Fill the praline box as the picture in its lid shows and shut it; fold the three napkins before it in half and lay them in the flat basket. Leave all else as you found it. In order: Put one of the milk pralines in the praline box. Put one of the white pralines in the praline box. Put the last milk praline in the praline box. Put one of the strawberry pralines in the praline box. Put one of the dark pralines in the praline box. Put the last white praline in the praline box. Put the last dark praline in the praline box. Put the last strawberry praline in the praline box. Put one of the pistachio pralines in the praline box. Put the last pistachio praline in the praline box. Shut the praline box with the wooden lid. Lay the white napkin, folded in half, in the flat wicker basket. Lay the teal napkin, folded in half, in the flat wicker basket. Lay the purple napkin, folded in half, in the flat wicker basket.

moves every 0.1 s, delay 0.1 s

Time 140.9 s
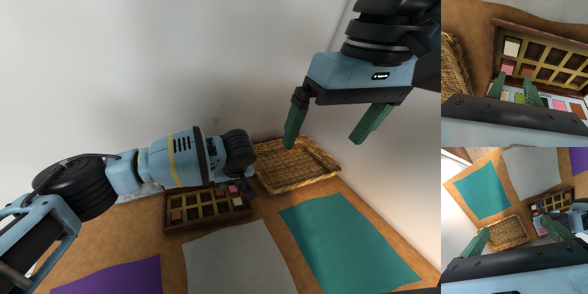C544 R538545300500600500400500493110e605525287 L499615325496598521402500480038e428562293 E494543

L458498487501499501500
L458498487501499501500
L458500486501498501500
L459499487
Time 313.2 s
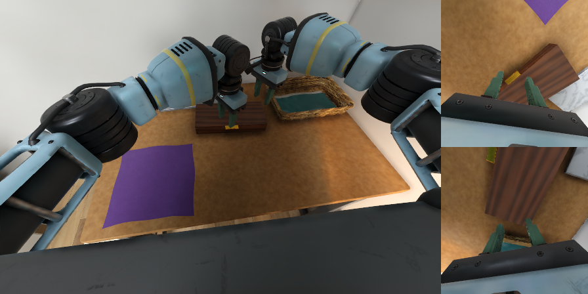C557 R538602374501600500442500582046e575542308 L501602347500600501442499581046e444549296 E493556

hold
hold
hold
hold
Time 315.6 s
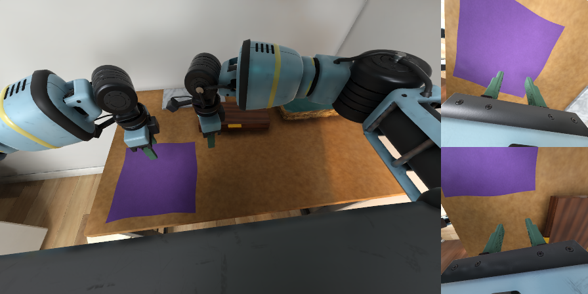C557 R485604325500600500480500598046e558543309 L440604315500600500479500598046e375553273 E493556

R478511478500504501500 L474511486500504500500
R480514481500503501500 L477514488500503500500
R482516482500503500500e482506498 L479516489499503500500
R483516483500503500500 L480516489500503500500
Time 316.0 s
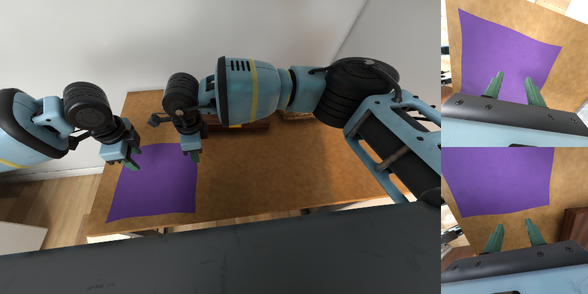C557 R475610316500600500486500599046e550546308 L429609309500600500486500599046e367555263 E493556

R483515483500503500500 L480516489500503500500
R485514484500503500500 L482514490500502500500
R489510489 L487510493500502501500
R493506494500501500500 L492506496
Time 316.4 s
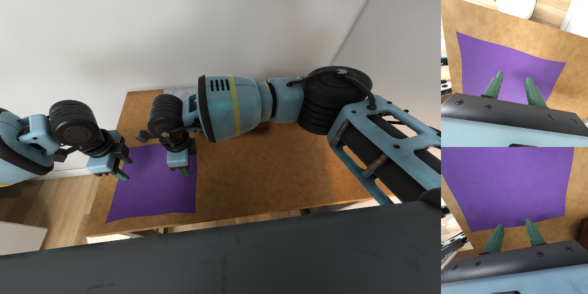C557 R468616309500600500490500600046e543549307 L421616305500600500490500599046e362556256 E493556

R497503498 L497503498
hold
L500500500
hold
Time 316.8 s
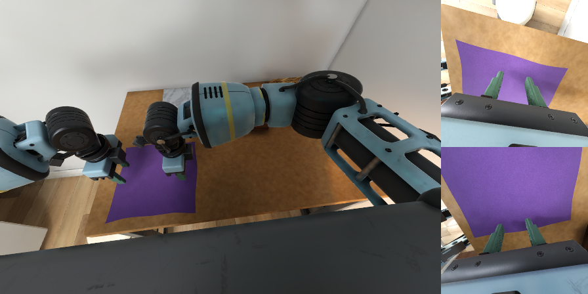C557 R467617308500600500491500600046e542550307 L419617304500600500491500600046e362556255 E493556

hold
hold
L500500501
hold
L500500501
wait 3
R500502500 L500502500
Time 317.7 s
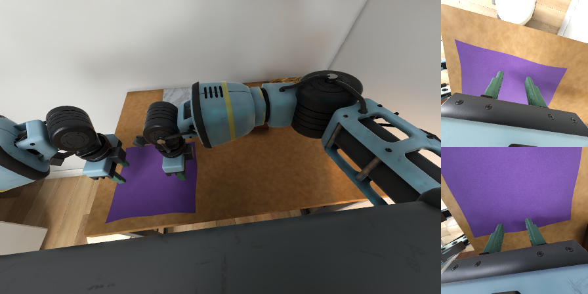C557 R467617308500600500491500600046e542550307 L419617304500600500491500600046e362556255 E493556

R500504501 L500504500
R500508502499500500500 L500508500
R500512502499500500503 L500512500500500500503e501501501
R500513502 L501513500
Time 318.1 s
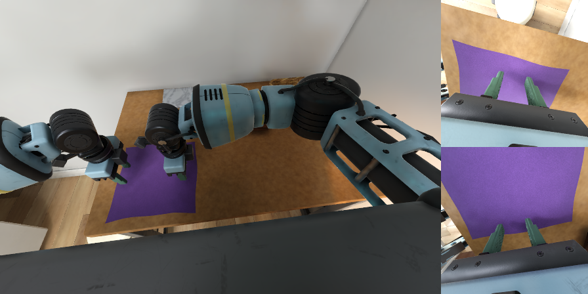C557 R467621308500600500491500600048e542552306 L419620304500600500491500600048e362557255 E493556

R500512503 L501512500
R500509502 L500510499
R500506502 L499506500
R500503501
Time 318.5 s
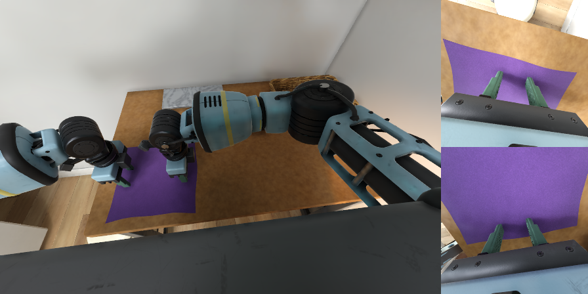C557 R467625309500600500491501600049e541554306 L419624304500600500491500600049e362558255 E493556

L500501500
hold
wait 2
R500502500 L500501500
R500503500 L500503500
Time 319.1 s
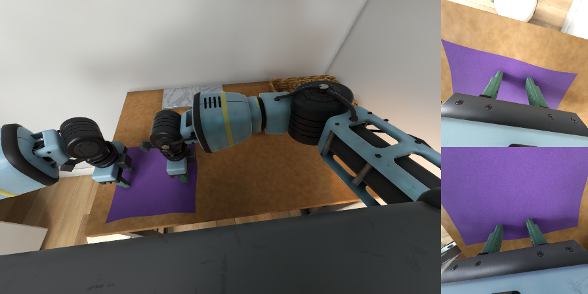C557 R467625309500600500491500600049e541554306 L419625304500600500491500600049e362558255 E493556

R500504500 L500504500
R500503500 L500503500
R500504500500500500497 L500504500
hold
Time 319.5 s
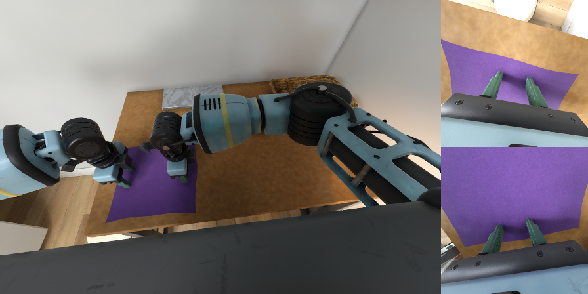C557 R467626309500600500491500600049e541555306 L419625305500600500491500600049e362558255 E493556

R500504499499500500500
L500504500500500500497
hold
R500503499 L500503500
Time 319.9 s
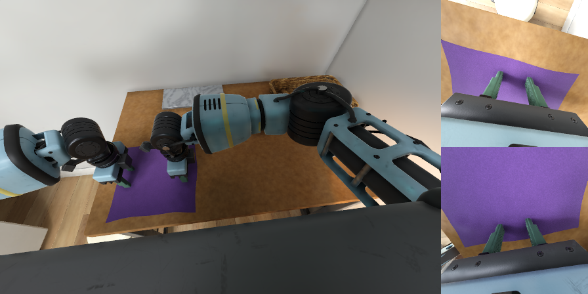C557 R466626310500600500491500600047e541555306 L419625304500600500491500600047e362559255 E493556

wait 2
L500503500500500500500
hold
R500504499
hold
R500504499499500500496 L500504500500500500496
hold
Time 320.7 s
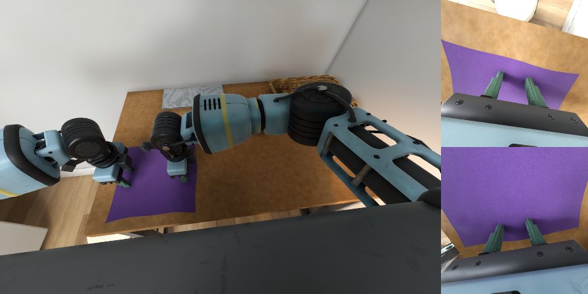C557 R467626310500600500491500600045e541555306 L419625304500600500491500600046e362559255 E493556

R500503499
L500503501
R500504499499500500495 L500503501500500500495
hold
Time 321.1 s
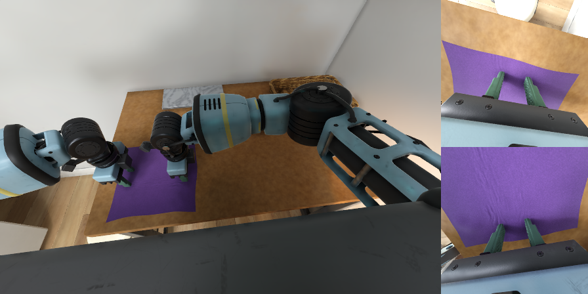C557 R466626310500600500491500600039e541555306 L419625304500600499491501600039e363559255 E493556

L500504500
R500503499
R500503499499500500495 L500503500500500500495
R500504499
hold
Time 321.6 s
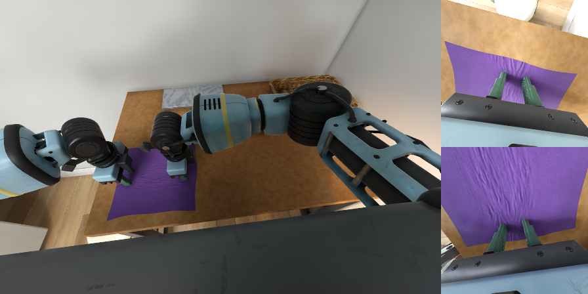C557 R466626310500600500491500600035e541555306 L419625304500600500491500600035e363559255 E493556

L500504500
R500504499499500500496 L500504500500500500495
hold
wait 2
R500503499499500500495 L499503500500499500496
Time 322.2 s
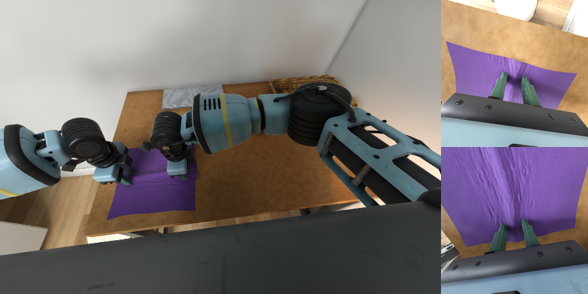C557 R466626310500600500491500600031e541555306 L419625304500600500491500600030e363559255 E493556

hold
R500504499 L500504500500500500497
R501504499500500500497
R501504499499500500495 L499504500500500500497
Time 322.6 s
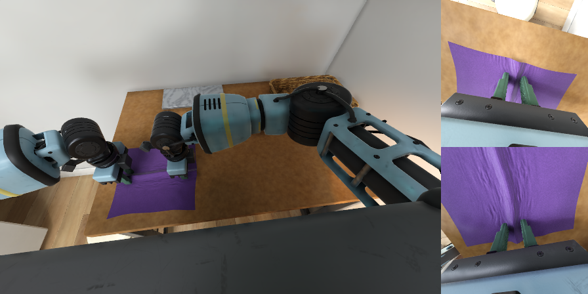C557 R466626310500600500491500600025e541555306 L419625304500600500491500600025e362559255 E493556

hold
hold
hold
R500504500500500500496 L499503501500500500495
